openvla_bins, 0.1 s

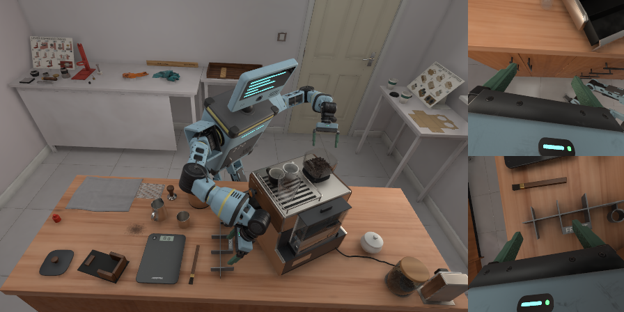R -14 374 1037, -51 66 55, -5 -66 75, 99. L 515 -64 1462, -9 100 1, -98 -9 16, 110. Base. Camera 1075, 3 -75 -66

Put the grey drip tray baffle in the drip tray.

126 132 131 128 128 128 230 128 128 128 128 128 128 255 128 128 128
